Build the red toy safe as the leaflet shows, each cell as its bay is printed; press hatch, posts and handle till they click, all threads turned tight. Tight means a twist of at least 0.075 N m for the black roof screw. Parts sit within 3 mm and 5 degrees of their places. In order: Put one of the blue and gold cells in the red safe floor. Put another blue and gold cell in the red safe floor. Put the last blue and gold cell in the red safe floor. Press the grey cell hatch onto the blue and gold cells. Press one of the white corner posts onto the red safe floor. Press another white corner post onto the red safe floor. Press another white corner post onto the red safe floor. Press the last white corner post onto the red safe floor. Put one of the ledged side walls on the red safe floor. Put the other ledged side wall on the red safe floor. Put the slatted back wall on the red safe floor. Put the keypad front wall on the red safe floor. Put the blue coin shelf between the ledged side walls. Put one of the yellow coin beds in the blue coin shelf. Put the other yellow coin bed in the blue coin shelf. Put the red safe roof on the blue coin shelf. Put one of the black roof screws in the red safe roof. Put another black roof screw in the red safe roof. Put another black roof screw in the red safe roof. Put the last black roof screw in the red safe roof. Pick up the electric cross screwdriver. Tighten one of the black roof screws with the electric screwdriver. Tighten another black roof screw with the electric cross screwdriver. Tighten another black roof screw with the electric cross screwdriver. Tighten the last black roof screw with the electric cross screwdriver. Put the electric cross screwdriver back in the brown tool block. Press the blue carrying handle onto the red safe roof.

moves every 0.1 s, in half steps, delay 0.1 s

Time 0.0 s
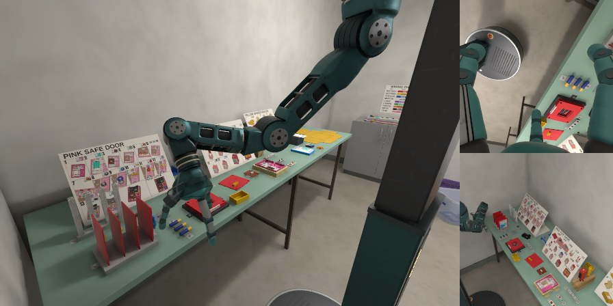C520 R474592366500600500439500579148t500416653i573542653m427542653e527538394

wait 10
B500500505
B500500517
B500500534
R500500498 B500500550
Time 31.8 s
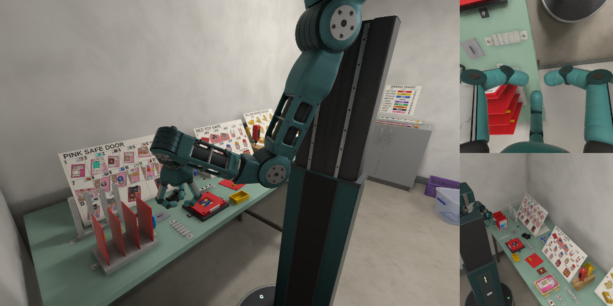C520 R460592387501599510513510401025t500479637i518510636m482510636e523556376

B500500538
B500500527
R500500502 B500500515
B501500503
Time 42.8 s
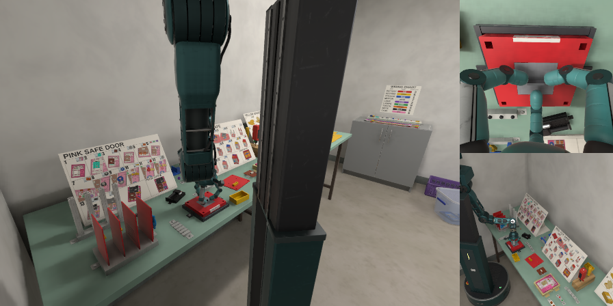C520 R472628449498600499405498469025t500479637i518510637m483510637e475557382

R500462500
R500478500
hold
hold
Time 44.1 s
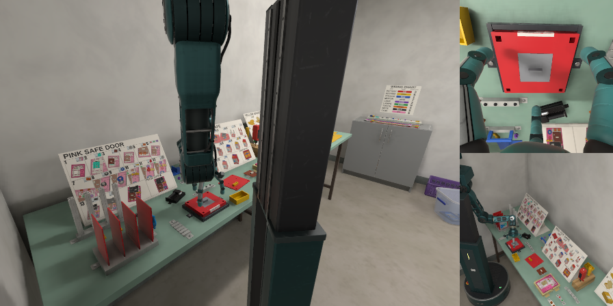C520 R472620449498600499405498470139t500423654i568539654m432539654e475557381

hold
hold
hold
R477490494500494500500t500506500i497498500m502499500
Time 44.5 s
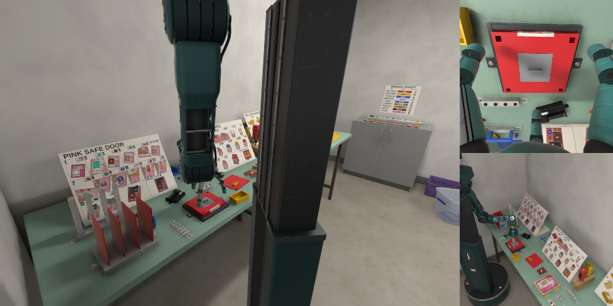C520 R472620449498600499405498470148t500416652i573542652m427542653e475557381

R449478490500486500500t500513500i492496500m507496500
R419464484502480499500i489494500m510494500
R398456479502476499500t500509500i490494500m510494500
R384452476500472500500t500505500i490494500m509495500
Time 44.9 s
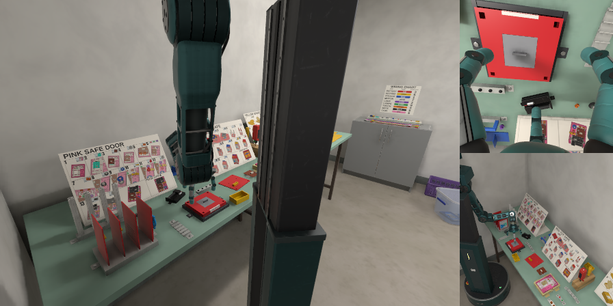C520 R460615446499600500409499459130t500428653i563537653m435537653e473557379

R382450475500470502500t500505500i490494500m509495500
R382448477500470502500t500505500i490494500m509495500
R382448477500470502500t500506500i490494500m509495500
R382448477500470500500t500507500i490494500m509495500
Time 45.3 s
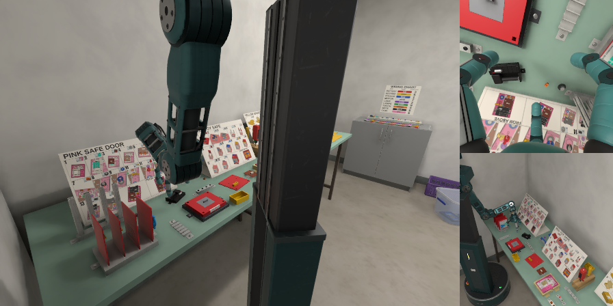C520 R435604441499600500419499441108t500435653i552530653m446531653e465556380

R381448475500470500500t500508500i490494500m510494500
R381450473500470502500t500508500i490494500m510494500
R383454473500470502500t500508500i490494500m510494500
R384464469500470500500t500508500i490494500m510494500
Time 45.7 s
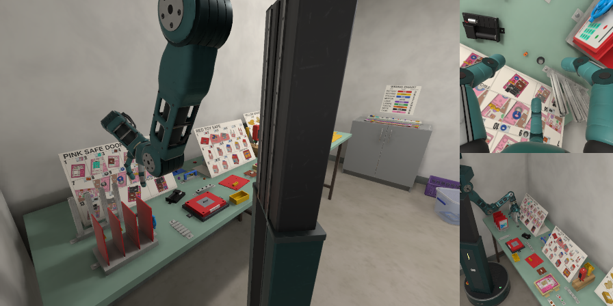C520 R410594435499600501434500425085t500444653i540523653m457525653e452552382

R391476465500470500500t500508500i489494500m511494500
R412492464500476500500t500511500i489494500m511494500
R438504468498482500500t500512500i491495500m511494500
R467506482500488500500t500512500i495497500m505497500
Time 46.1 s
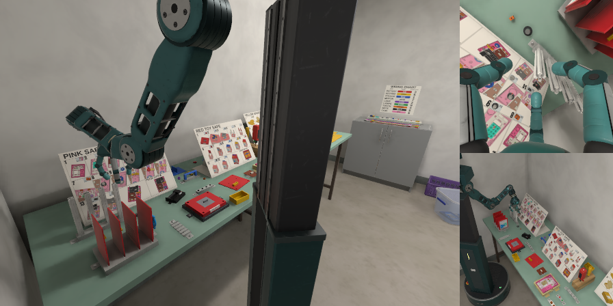C520 R390590428500600501450501413058t500455653i528516653m469518653e439545382

Rt500513500i497498500m505497500
Rt500504499i498499499m503498499
Rt500504499i493496498m508495498
R502504500t500503500i499500500m502499500
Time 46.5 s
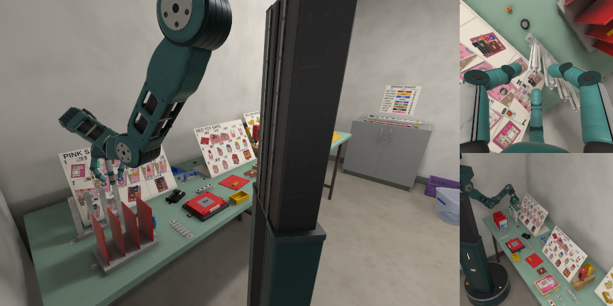C520 R387590426500600501453501411043t500468653i524514653m475515653e437544381

R501526502498502500500t500503499i498499499m502499499
R503548505498504500500t500508498i494496497m507496497
R503562505t500503500i502501500m498501500
R501570502t500503499i498499499m503498499
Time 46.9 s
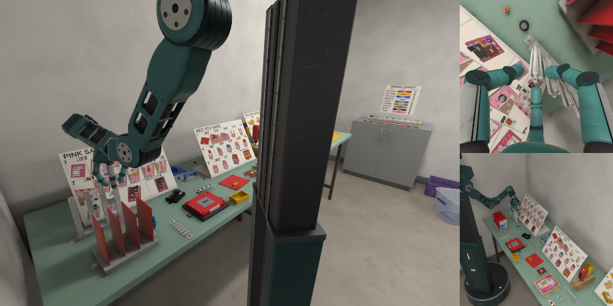C520 R388597427501600500452500412031t500473651i519511650m481511651e437545381

R500572500t500499501i505503502m495503502
R500570498t500499501
R500558498
R498542500t500501501i499500501m501499501
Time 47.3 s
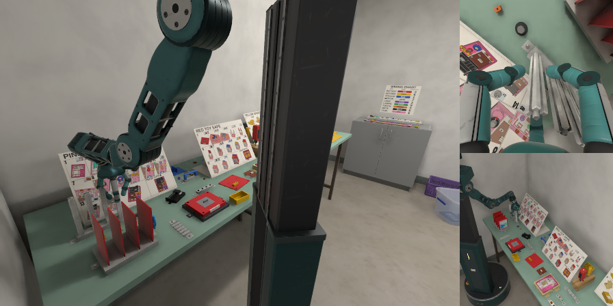C520 R388612427501600499452500412036t500473652i522513652m478513652e437544382

R498524500t500504500i497498500m504498500
R500510500t500505500i496498500
Rt500505500i496498500m505497500
Rt500505500i496498500m504498500
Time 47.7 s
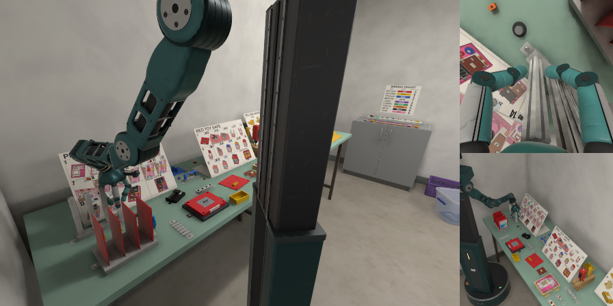C520 R387617427500600500452500412029t500477652i520511652m480511652e436543382

Rt500505500i496498500m504498500
Rt500505500i496498500m504497500
Rt500505500i496498500m504498500
Rt500505500i496498500m504498500
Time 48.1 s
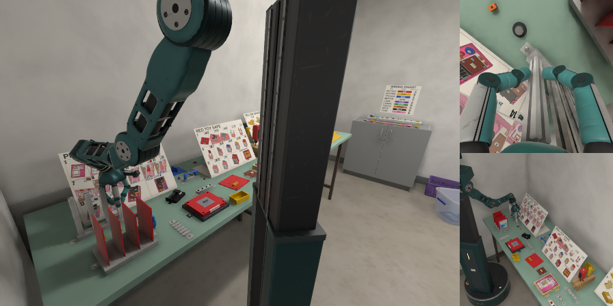C520 R388616427500600500452500412019t500482653i516509652m485509653e436544382

Rt500500499i496498500m501500500
Rt500503498i497498498m504497497
Rt500508496i491495495m511494494
Rt500513495i487492492m516491491
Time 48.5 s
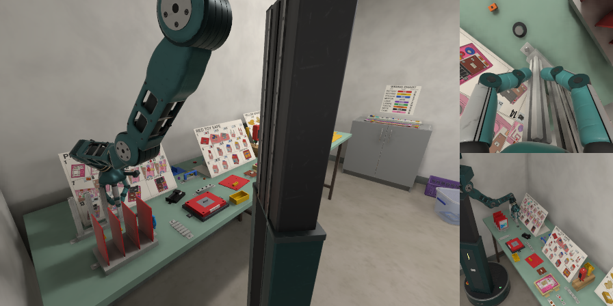C520 R388616427500600500452500412016t500483652i514508652m486508653e436544382

Rm515491492
R500492500t500511495
R500480500
R504468501i487493492m515491491
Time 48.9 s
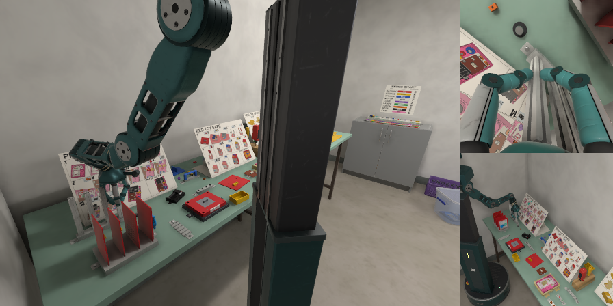C520 R388616427500600500452500412014t500485652i513508652m486508652e436544382

R511462505i486492492m516491491
R533464516t500511494
R559470527
R590478535t500512494i486492492m517490490
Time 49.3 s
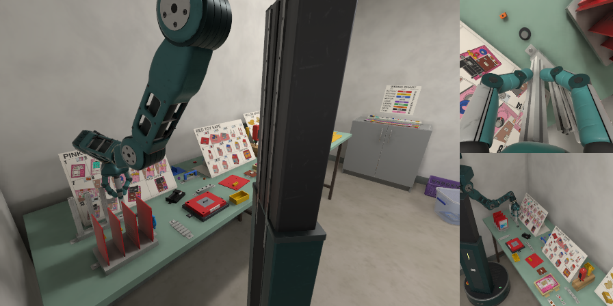C520 R392608429500600500452500412014t500485652i513507651m486508652e440546381

R612482538
R622490538500500502500
R624494539
R624500539
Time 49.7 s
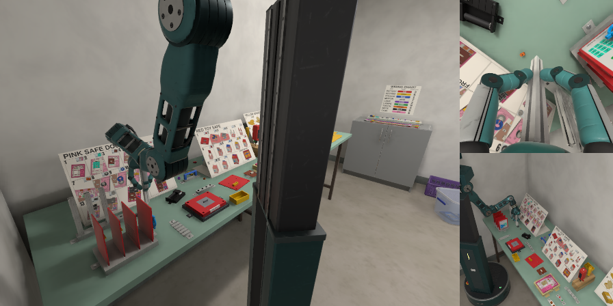C520 R412605436499600499452499412014t500485652i513507651m486508652e455553380

R621502536
R619504535
R609504533500498498500
R585510525
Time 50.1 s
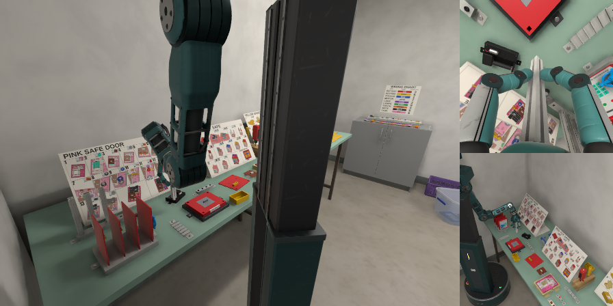C520 R441605445499600499452499412014t500485652i513507651m486508652e468557377

R556516516
R527518507
R508516502
R500510500
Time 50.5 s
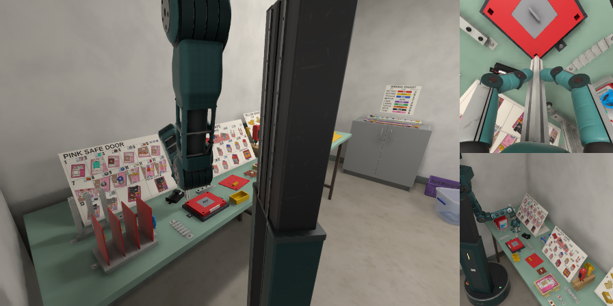C520 R451608448499600499453499412014t500485652i513507651m486508652e473558375

hold
R500500500502500500500
hold
hold
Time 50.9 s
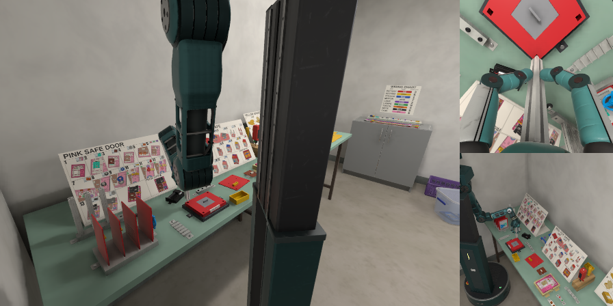C520 R451609448499600500453500412014t500485652i513507651m486508652e473558375

R499504498502502500500
R500508498504504501500i485493492m517489490
R500514498i485493492
R500516498i485493492m517489490
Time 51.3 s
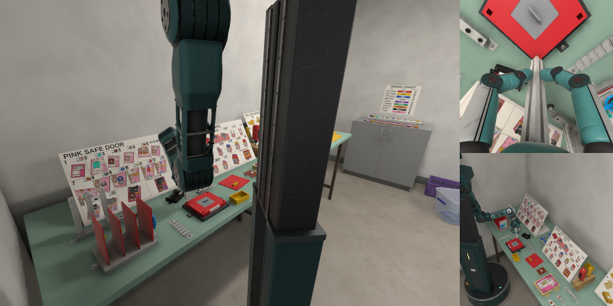C520 R451610448499600502451501413014t500485652i513507651m486508652e474559374

R500510498i485493492m517489490
Ri485493492m517489490
Ri485493492m517489490
Ri485493492m517489490
R500502500i485493492m517489490
R500508500i485494492m517489490
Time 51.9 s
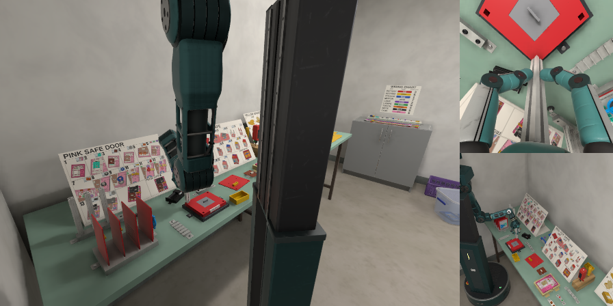C520 R451612448499600502451501413014t500485652i513507651m486508652e474559373

R500516500i485494492m517489490
R500518500i485494492m517489490
R500518500i485494492m517489490
R500524498i486494493m517489490
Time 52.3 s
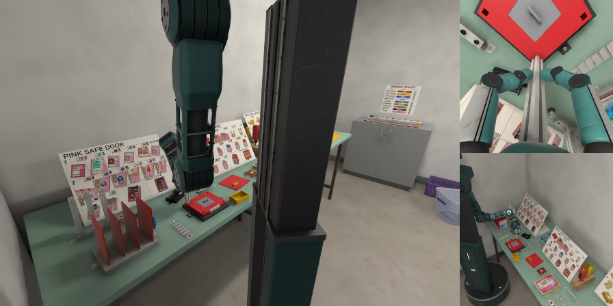C520 R451614448499600502451501413013t500485652i513507651m486508652e474559373

R501530496t499512494i486494493m517489490
R500528498498500501500i486492492m516490491
R499522498
hold
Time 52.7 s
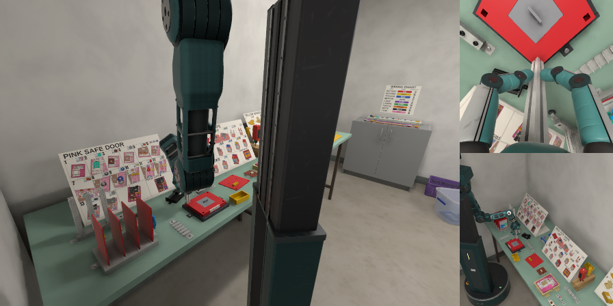C520 R452616448498600503451502413013t500486651i513508651m486508652e474559373

hold
R499508496t500505498i492495497m509495496
R499500496t500501500i500500501m501500500
Rt500499500i501500500m499500500
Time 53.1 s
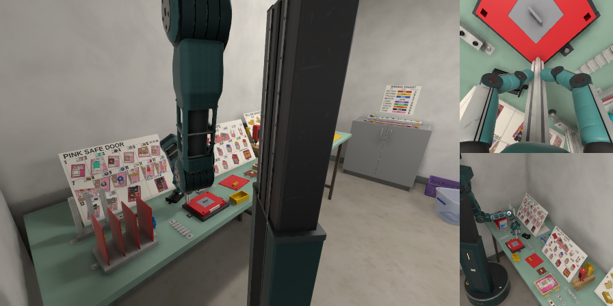C520 R452616449498600502451501413013t500487651i513508651m486508652e474559373

Rt500499499i501501499m499501499
R499502496t500498499i501501499m499501499
Rt500498500i502501500m498501500
Rt500492501i507504501m494504500
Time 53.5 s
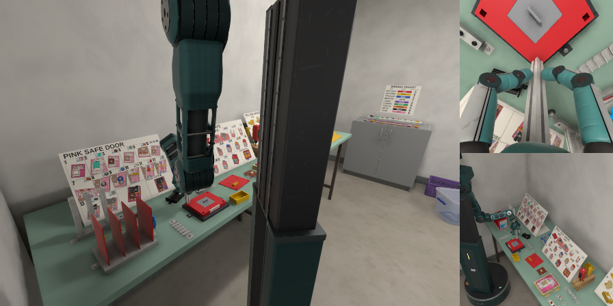C520 R452616448498600502451501413018t500484651i515509651m484509652e474559373

Rt500490501i506503501
hold
R500492502t500497501
R500474500
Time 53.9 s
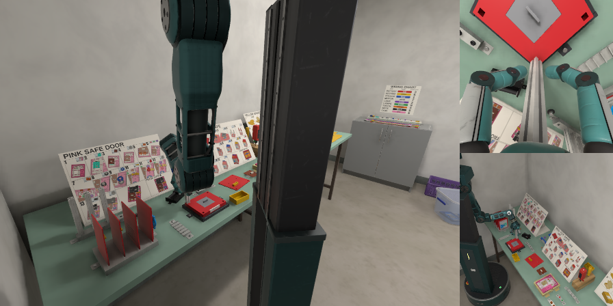C520 R451616448498600502451500413033t500474652i521512652m479512652e474559373

R500448500
R500422500
R500410502
R500414500
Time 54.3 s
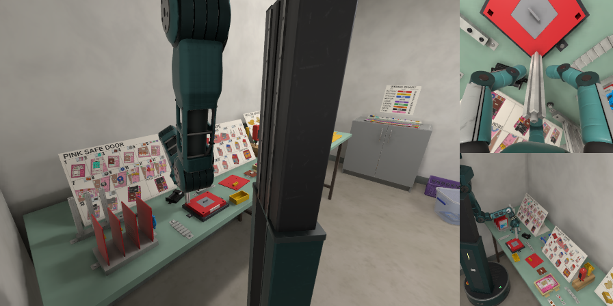C520 R451606448498600502451501413034t500474653i521512652m478513652e474559373

R492428498
R479446495
R454462487t500498500i502501501m498501501
R422474475499500498500
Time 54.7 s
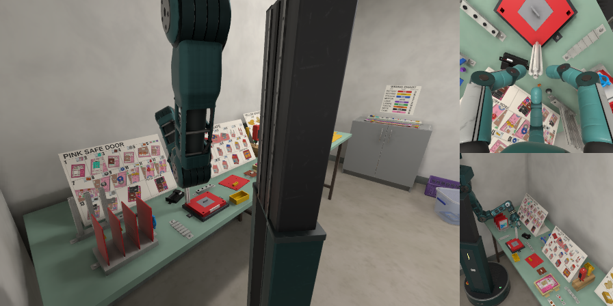C520 R450590448498600502451501413034t500475653i521512652m478513652e471558377

R396484464i502501500
R381492456m499500500
R376498451498498500500
R374498451
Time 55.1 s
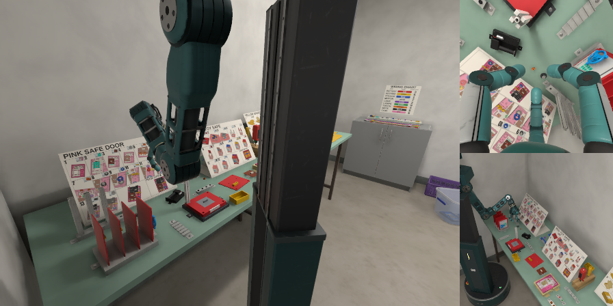C520 R430586441499600502451501413037t500473653i523513652m476514653e462556379

R376500451
R376500451
R378504450498500501500
R381508448
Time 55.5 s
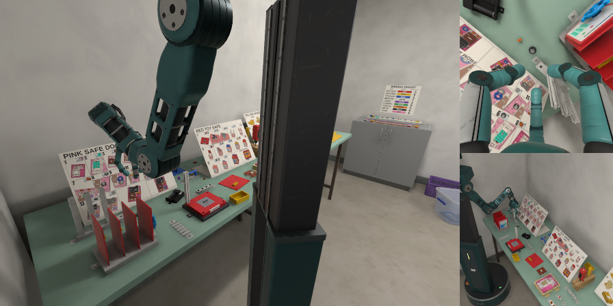C520 R403586430500600501452501412038t500473653i523513652m476514653e448551380

R396514452498498500500
R421518462
R453516474
R480506489
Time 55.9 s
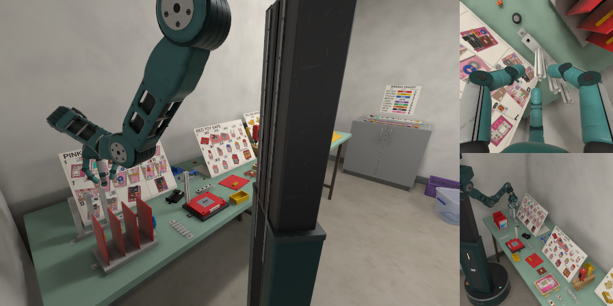C520 R382589420501600500453501412038t500473653i523513652m476514653e433543379

hold
R502500500
hold
R502514500
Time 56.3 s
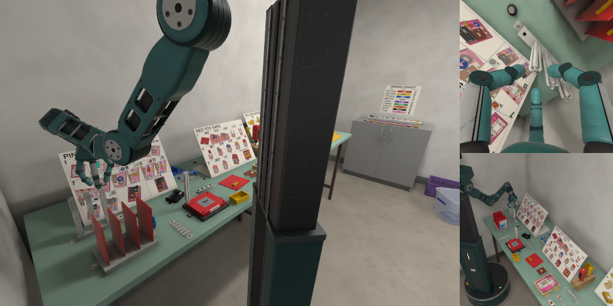C520 R379590418500600500453500412038t500473653i523513652m476514653e432542378

R501536502
R503558503
R501568502
R502572500
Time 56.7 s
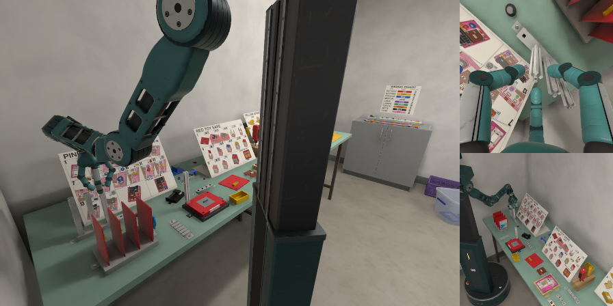C520 R380597418500600500453500412038t500473653i523513652m476514653e432542378

R500572500
R500564500
R498550500
R498534500t500506500i496498501m505497500
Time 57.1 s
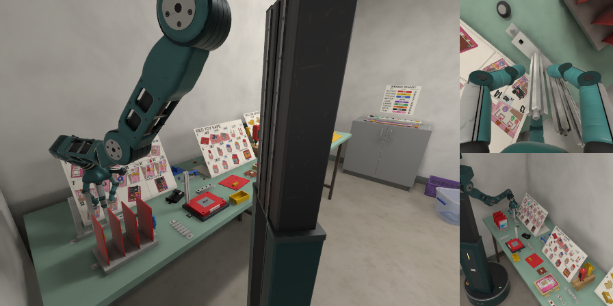C520 R380612419501600500453500412038t500473653i523513652m476514653e431541379

R500516500
Rt500506500i496498500m505497500
Rt500506500i495497500m505497500
R500500500t500506500i494497500m505497500
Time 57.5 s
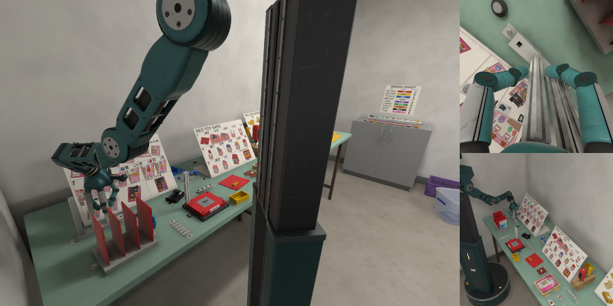C520 R380616419500600500453500412028t500478653i520512653m481511653e430540379

Rt500506500i495497500m505497500
Rt500506500i494497500m505497500
Rt500501499i494497499m503498499
Rt500503498i496498498m504498498
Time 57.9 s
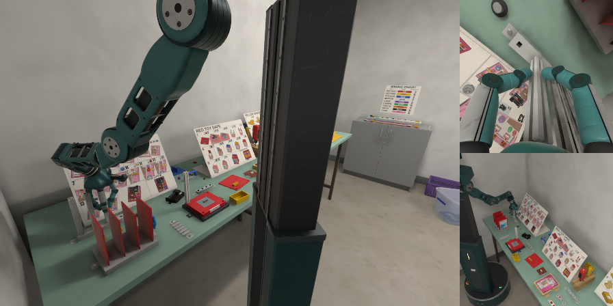C520 R380617419500600500453500412018t500484653i515509653m485509653e430540379

Rt500508496i491495494m510494494
Rt500513494i485492491m516491491
Rt500514493i483490490m518490489
hold
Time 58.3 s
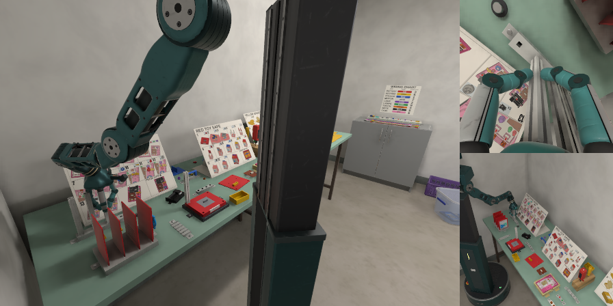C520 R380617419500600500453500412014t500486652i513508652m486508653e430540379

R500496498t500512494
R500488498
R502476500
R505464503
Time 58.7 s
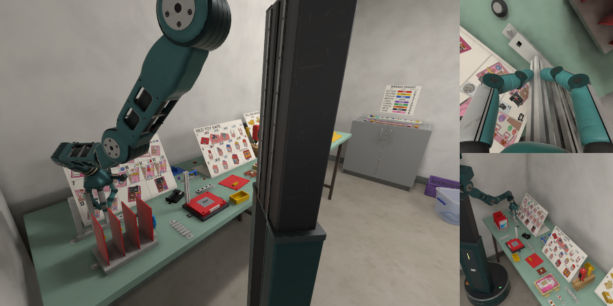C520 R380616418500600500453500412013t500487652i513508652m486508652e431541379

R521460515
R544466531
R568472550498500500500
R587474565
